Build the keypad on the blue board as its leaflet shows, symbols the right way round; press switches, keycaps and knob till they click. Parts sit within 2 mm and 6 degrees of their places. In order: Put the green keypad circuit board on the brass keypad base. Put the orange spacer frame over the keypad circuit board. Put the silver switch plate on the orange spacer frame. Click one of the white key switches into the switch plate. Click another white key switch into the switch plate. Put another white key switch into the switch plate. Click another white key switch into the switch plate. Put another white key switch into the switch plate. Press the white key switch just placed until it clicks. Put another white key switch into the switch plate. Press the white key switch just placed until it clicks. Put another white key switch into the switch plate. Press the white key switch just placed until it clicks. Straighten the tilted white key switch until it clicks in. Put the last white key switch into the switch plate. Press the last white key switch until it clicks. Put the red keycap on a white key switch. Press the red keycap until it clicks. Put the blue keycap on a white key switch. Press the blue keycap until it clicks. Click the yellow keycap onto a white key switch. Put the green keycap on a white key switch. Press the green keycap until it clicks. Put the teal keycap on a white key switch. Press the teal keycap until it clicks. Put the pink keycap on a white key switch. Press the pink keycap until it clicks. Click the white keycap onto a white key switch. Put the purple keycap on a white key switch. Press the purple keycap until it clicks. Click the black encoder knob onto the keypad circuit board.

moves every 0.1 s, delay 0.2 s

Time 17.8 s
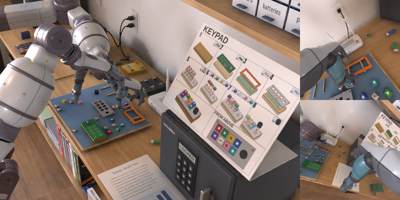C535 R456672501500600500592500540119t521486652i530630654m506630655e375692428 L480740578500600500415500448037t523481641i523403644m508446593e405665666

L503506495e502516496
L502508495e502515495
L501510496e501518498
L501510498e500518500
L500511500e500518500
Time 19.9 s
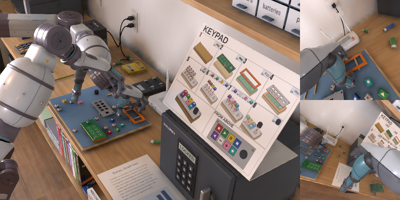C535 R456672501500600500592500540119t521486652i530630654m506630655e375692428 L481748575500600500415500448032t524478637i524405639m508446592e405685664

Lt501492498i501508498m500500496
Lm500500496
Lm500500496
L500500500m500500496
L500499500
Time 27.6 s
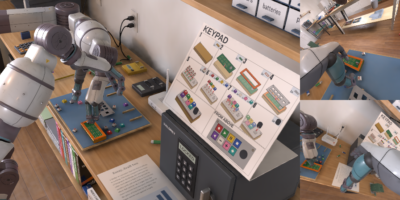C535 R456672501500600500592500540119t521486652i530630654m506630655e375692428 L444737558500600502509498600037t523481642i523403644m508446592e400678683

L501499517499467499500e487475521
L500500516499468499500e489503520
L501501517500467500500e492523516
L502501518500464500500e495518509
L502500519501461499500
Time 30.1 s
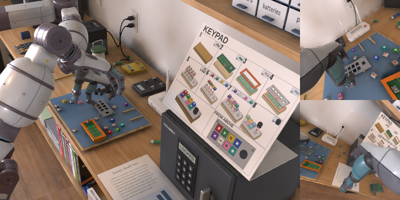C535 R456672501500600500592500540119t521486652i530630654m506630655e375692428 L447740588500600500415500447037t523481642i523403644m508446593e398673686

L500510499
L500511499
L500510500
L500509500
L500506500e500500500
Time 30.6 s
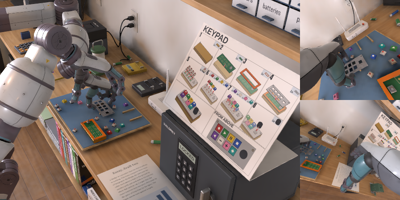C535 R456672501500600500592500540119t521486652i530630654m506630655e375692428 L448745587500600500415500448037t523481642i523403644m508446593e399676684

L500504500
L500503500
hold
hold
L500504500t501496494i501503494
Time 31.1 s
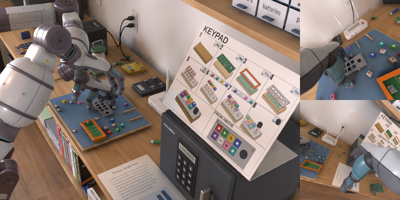C535 R456672501500600500592500540119t521486652i530630654m506630655e375692428 L448747587500600500415500448036t523481641i523403643m508446593e399677684

Lt501495492i502505492
Lt501495493
Lt500500502i500501501
Lt500498504i500503503m500500498
Lt499495503i500507502m500501496
Lt500493500i501508499
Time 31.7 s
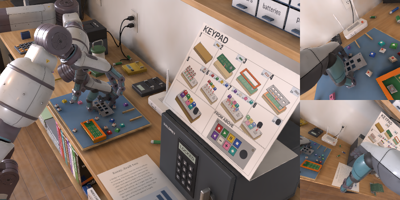C535 R456672501500600500592500540119t521486652i530630654m506630655e375692428 L448748586500600500415500448031t524477635i524405636m508446593e399677684

Lt500493498i501508497m500500496
Lt501493498m500500496
Li501506498m500500496
Lt500497500i500502500m500500496
L500502500
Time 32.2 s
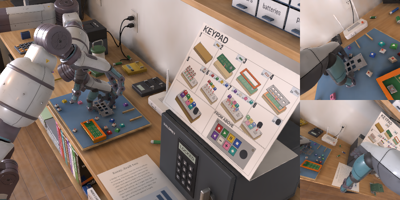C535 R456672501500600500592500540119t521486652i530630654m506630655e375692428 L448748587500600500415500448028t524476637i524409637m508446586e399677684

hold
L500501501
L500500501t501498499i500501500m500499501
Li500501499
L500499500m500500502
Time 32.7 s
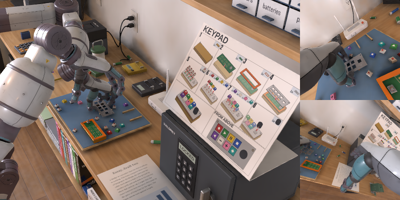C535 R456672501500600500592500540119t521486652i530630654m506630655e375692428 L448748587500600500415500448028t524476637i524408638m508446583e399677684

L500498500t500498499m500500501
L500497500
L500495500
L500494500t500499499i500502499
L500495500
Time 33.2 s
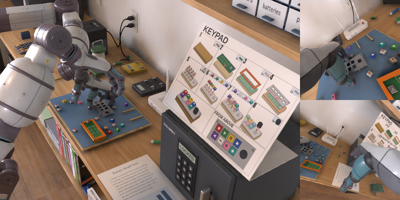C535 R456672501500600500592500540119t521486652i530630654m506630655e375692428 L448746587500600500415500448028t524475636i524408637m508446585e399676684

hold
hold
hold
L500498499500502500500
L500495498500505500500
L500492496500508500500
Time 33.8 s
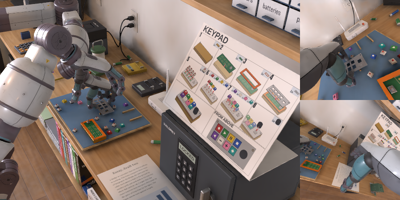C535 R456672501500600500592500540119t521486652i530630654m506630655e375692428 L448745587500600500415500448028t524475636i524409637m508446585e399676684

L499490494500511500500e497489507
L499488492499516500500e496487507
L499487491499519500500
L499487490499522500500
L499488489500524500500
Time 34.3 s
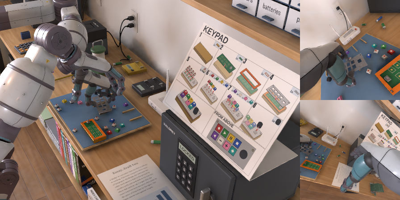C535 R456672501500600500592500540119t521486652i530630654m506630655e375692428 L447740583500600500406500467028t524475636i524409637m508446585e398671686

L499491489500524500500e493493512
L499494489499524500500e493494511
L499497488499524501500
L498499488499525501500
L499500489498525500500
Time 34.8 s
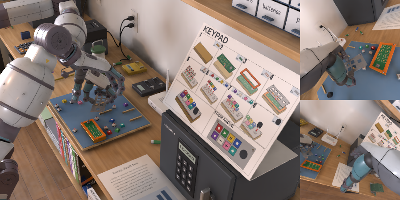C535 R456672501500600500592500540119t521486652i530630654m506630655e375692428 L447735578500600502401500511028t524475636i524409637m508445585e395667692

L499500489498524500500e495502509
L499500489499524500500
L499500488499524500500
L499500488499524501500
L500500489499524501500e500501500
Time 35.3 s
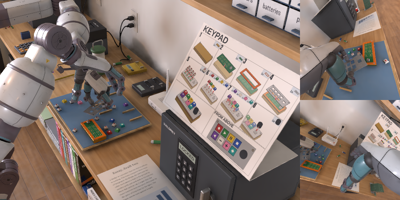C535 R456672501500600500592500540119t521486652i530630654m506630655e375692428 L446735571500600502416499554028t524475636i524409637m508446585e393668696

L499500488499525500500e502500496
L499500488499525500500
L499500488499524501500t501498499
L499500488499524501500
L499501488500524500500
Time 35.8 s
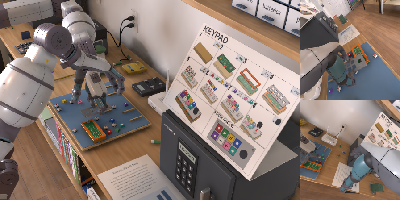C535 R456672501500600500592500540119t521486652i530630654m506630655e375692428 L445735565501600502448499586028t524475636i524409637m508445585e394668695

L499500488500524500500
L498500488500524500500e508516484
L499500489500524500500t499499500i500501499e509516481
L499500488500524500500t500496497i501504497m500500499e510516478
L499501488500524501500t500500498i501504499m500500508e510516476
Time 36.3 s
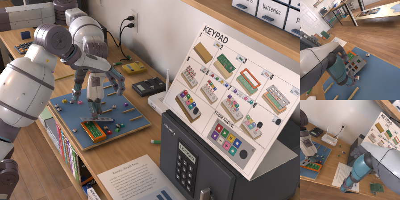C535 R456672501500600500592500540119t521486652i530630654m506630655e375692428 L444735559502600501491499600026t525474635i525410636m508445585e397677688

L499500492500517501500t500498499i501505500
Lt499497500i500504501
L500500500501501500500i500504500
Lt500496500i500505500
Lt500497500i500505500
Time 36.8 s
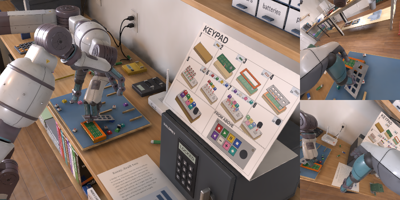C535 R456672501500600500592500540119t521486652i530630654m506630655e375692428 L444735555502600501520499598018t524470633i526417635m508446593e401683679

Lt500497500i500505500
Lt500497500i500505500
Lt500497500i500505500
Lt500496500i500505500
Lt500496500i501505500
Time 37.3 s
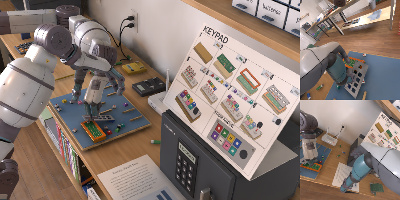C535 R456672501500600500592500540119t521486652i530630654m506630655e375692428 L444735554502600501520498598009t524465633i526424635m508446593e401683679

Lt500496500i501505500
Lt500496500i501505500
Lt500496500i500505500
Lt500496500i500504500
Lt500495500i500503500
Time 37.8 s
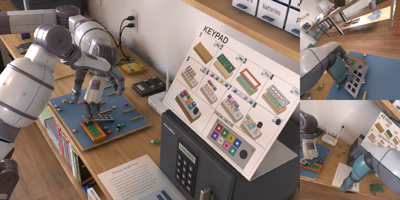C535 R456672501500600500592500540119t521486652i530630654m506630655e375692428 L444735554502600501520498598000t524459633i528432635m508446593e401683679

Lt500497500i500496500
L501500501499498501500t500502500i499491500
L502500503499496502500t500507500i498488500
L503500507498492504500t500510501i498488500
L504500510496488506500t500511501i499489500
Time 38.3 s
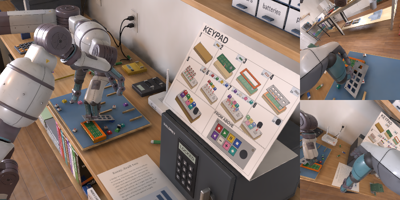C535 R456672501500600500592500540119t521486652i530630654m506630655e375692428 L444735555501600501518499598000t524456634i527428635m508445593e401683679

L506501513494484507500t500510500i499489500
L507501514493482507500t500511500i499489500e487508525
L507501515492481507500t500511504i498489504e485507528
L506501515491481507500t497512510i498493508e484510528
L505502514491482507500t496508510i498495509e484511526
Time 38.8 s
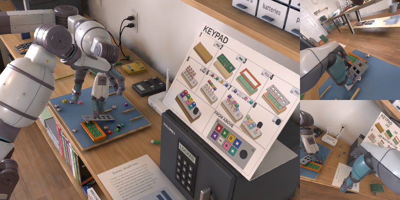C535 R456672501500600500592500540119t521486652i530630654m506630655e375692428 L447735560490599490491509599025t524473634i525410636m508445593e397687688

L505501513492484505500t497504506
L503501510494488503500t500501503i499497504
L502501507495491502500
L501501503497495501500t500501501i499498501
Lt500501500
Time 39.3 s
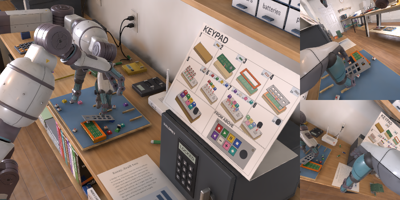C535 R456672501500600500592500540119t521486652i530630654m506630655e375692428 L449735566486595473462520590039t521483645i522402647m508446593e389691700

L500500500
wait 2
L499501499
L496502498
L493503496
L490504495
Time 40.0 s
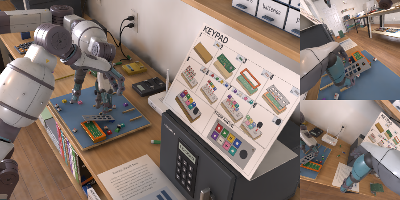C535 R456672501500600500592500540119t521486652i530630654m506630655e375692428 L449736566486595471459521589040t521484646i522400647m508445593e388692702

L490504495
L491504495
L493505495501500500500e501496499
L495507496e501497499
L497508497e501502498
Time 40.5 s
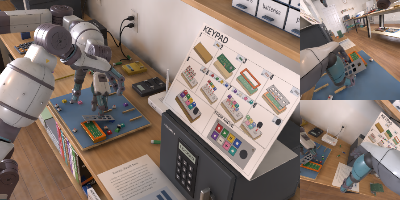C535 R456672501500600500592500540119t521486652i530630654m506630655e375692428 L444738564486595471459521589040t521484646i522400647m508445593e387692703

L498509497e500505499
L499508497e501504498
L499507498e500503499
L499505499
L500502499
